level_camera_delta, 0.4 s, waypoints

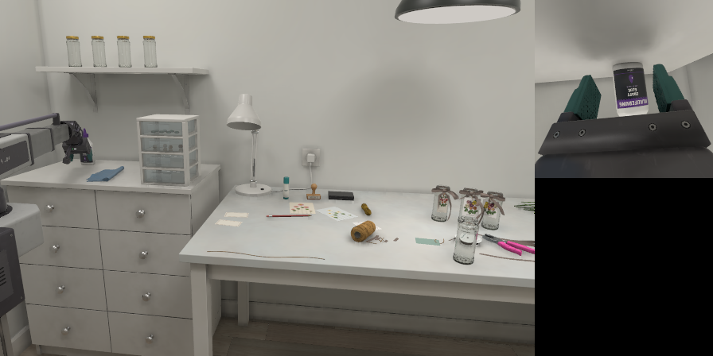R -844 339 1692, -11 77 63, -98 0 -18, 70. Base. Camera 397, 0 25 97, 100 -1 0

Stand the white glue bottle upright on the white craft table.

R500410500501500500500 B500500500
